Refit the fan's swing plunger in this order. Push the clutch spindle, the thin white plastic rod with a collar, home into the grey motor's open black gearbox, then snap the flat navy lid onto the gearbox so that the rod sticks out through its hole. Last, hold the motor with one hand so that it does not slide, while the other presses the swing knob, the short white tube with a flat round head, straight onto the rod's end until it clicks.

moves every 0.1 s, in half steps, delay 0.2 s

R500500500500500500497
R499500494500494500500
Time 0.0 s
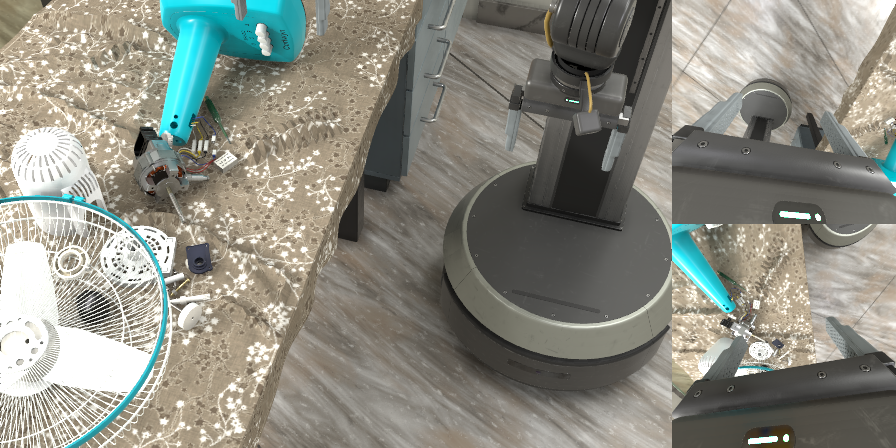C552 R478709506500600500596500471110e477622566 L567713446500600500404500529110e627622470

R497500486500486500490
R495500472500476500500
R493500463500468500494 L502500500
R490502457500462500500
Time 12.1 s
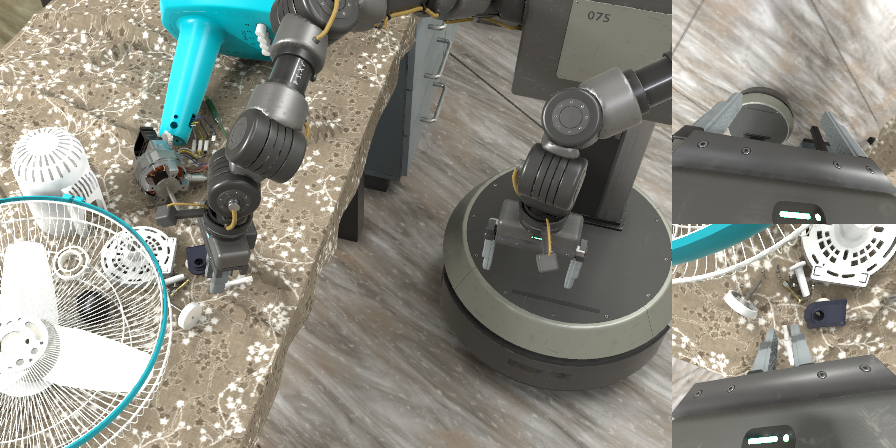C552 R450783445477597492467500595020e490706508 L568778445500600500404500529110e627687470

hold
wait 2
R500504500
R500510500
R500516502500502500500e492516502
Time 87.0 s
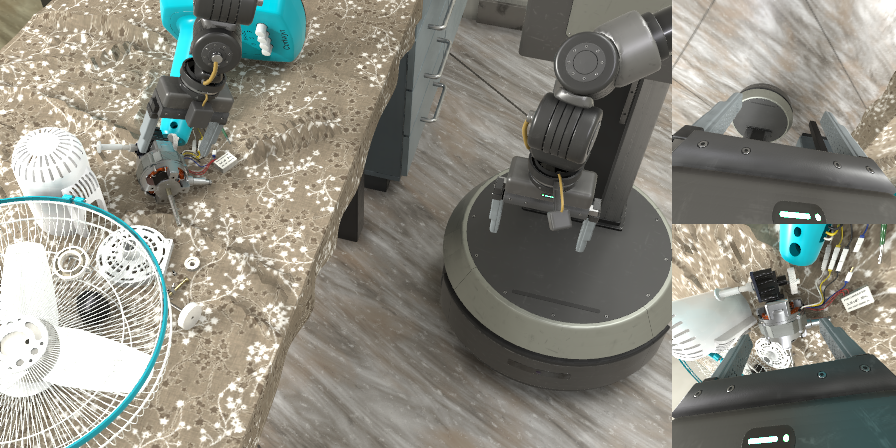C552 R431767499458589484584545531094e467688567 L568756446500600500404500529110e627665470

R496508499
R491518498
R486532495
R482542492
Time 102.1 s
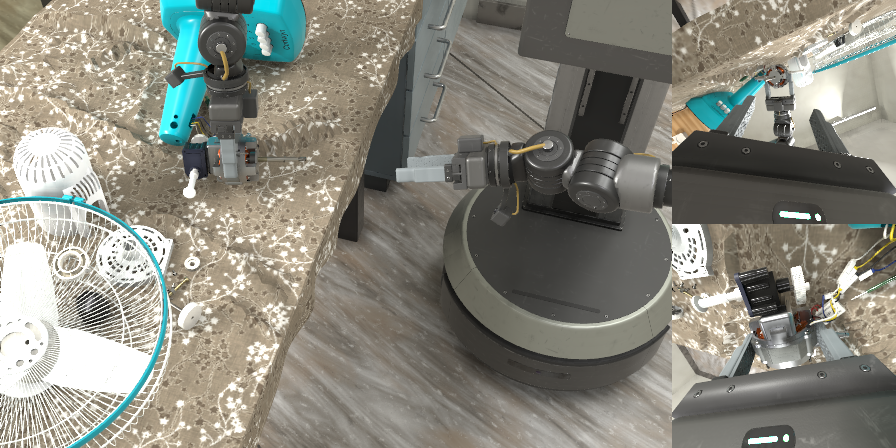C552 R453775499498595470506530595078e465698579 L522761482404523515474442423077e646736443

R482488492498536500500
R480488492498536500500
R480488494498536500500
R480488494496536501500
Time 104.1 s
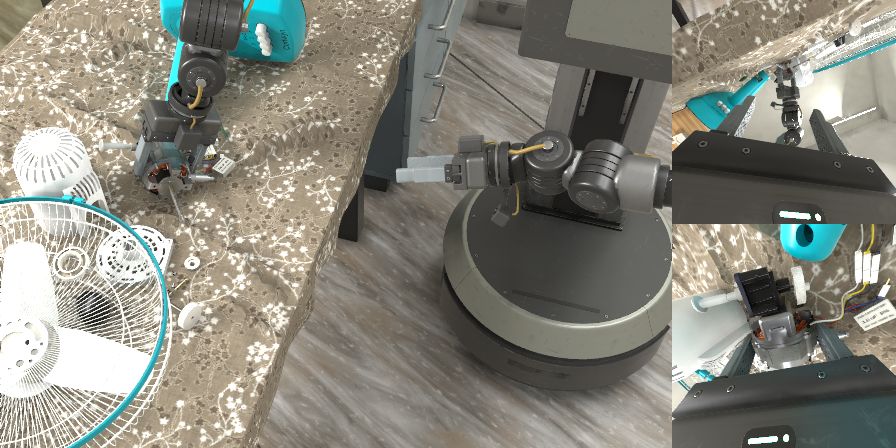C552 R425778497459590484584544533078e466691563 L522761482404523515474442423077e646736443

R504496501
hold
hold
hold
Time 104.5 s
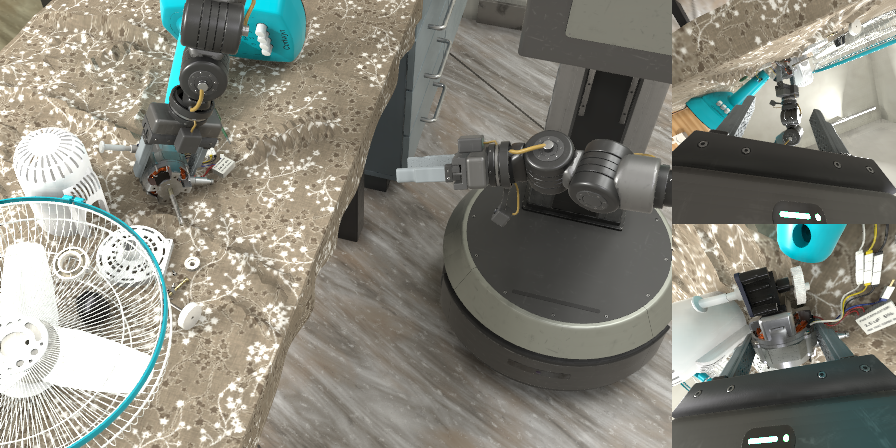C552 R425779497458589484583545532078e466692563 L522760482404523515474442423077e646736443

hold
hold
hold
hold
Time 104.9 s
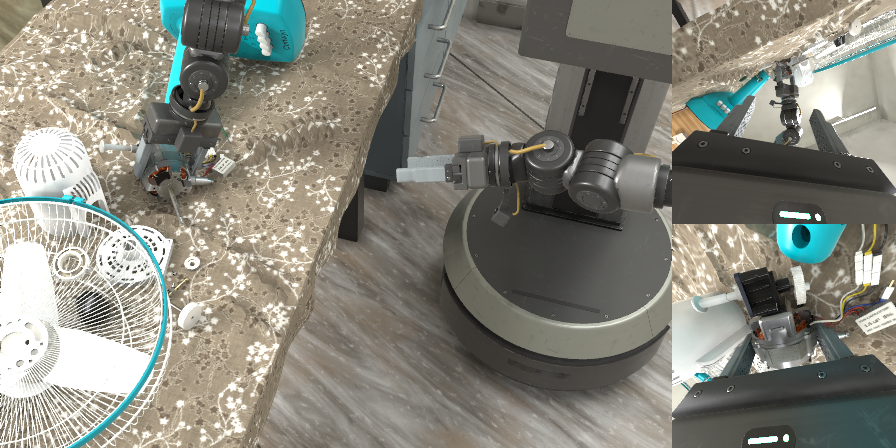C552 R425779497458589484583545532078e466692563 L522761482404523515474442423077e646736443

hold
R504494499
R502502500500502502516
hold
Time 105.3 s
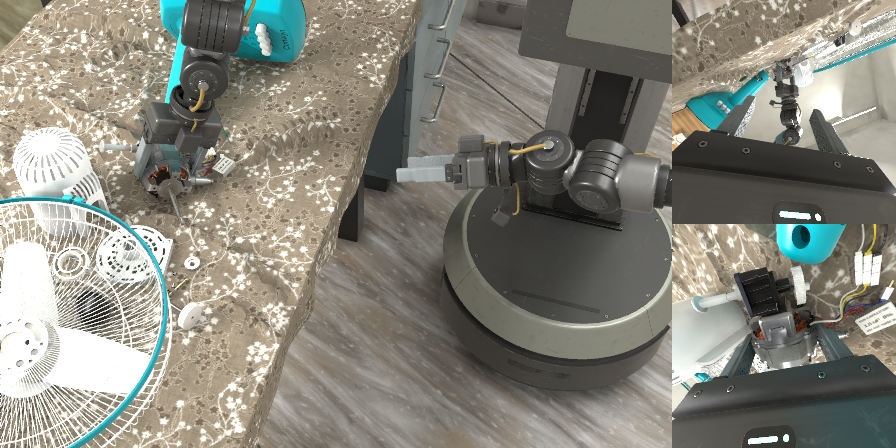C552 R425779497458589484583545532078e466692563 L522760482404523515474442423077e646736443

hold
hold
hold
R505494503
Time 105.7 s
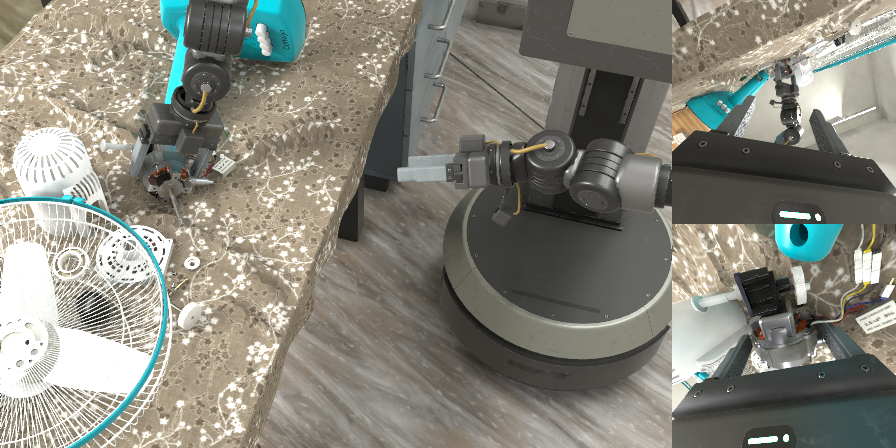C552 R425779497457589484583546531094e466692562 L522760482404523515474442423077e646736443

R509484504
R514472505
R518466506
R520460506
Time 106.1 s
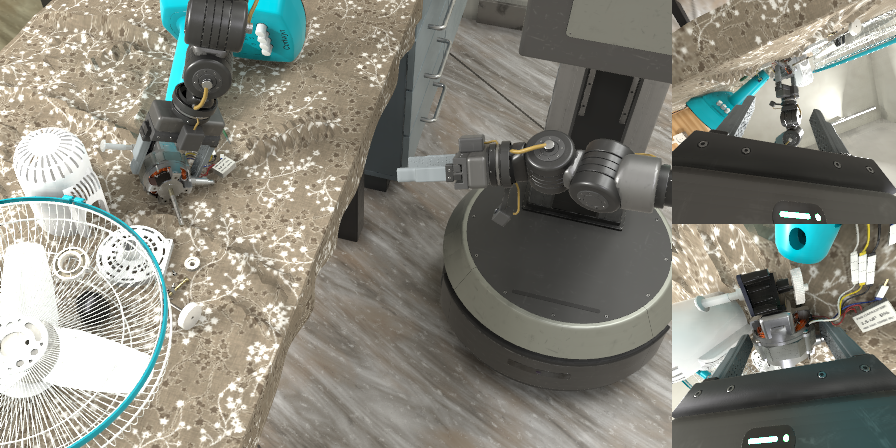C552 R427776497457589484583546532094e466691564 L522760482404522515474442423077e646736443

R520460506
R518460506
R520460508
R527456508
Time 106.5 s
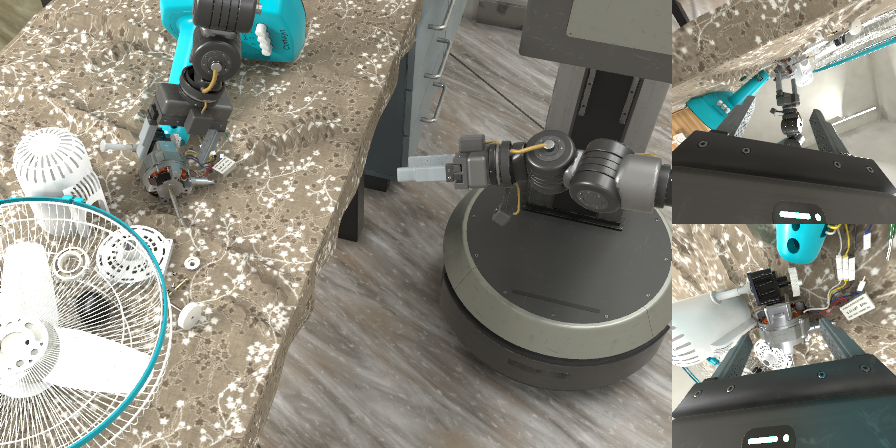C552 R431768499457589484583546532094e467688567 L522760482404522515474442423077e646736443

R535448508e513462511
R543444508e520442508
R545446508e526434506
R536458506e523446503
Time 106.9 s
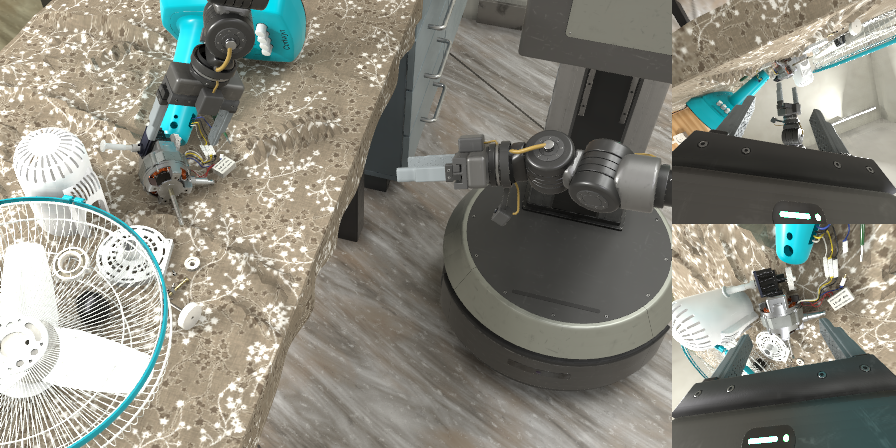C552 R437758500457589484583546531094e469681570 L522760482404522515474442423077e646736443

R522474505e517464502
R509488502e509482502
Re504490501
R502500500
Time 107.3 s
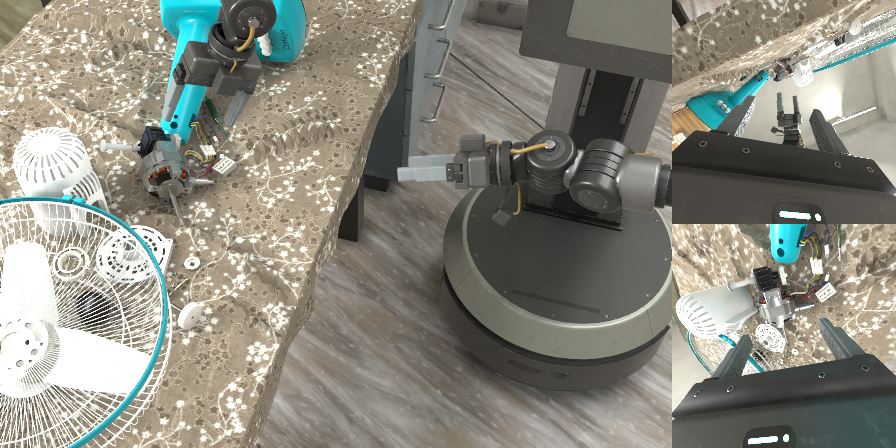C552 R443752501457589484583546531094e472674570 L522760482404522515474442423077e646736443

hold
hold
hold
hold
